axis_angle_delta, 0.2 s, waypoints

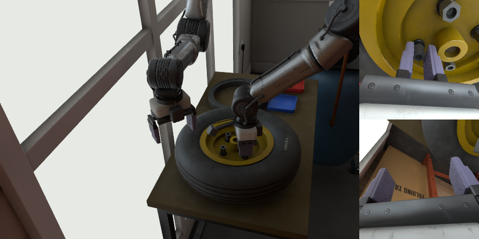R 523 -219 265, 0 0 -100, -70 71 0, 94. L 389 -51 116, 0 0 -100, -94 -33 0, 20. Camera 1198 94 837, -74 -32 -59, -33 94 -10

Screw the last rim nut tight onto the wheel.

right position: 0.0 0.0 0.0; rotation: -0.63 0.72 0.30 0.1
left position: 0.0 -0.1 0.0; rotation: -0.48 0.18 0.86 0.1; gripper: 3.1
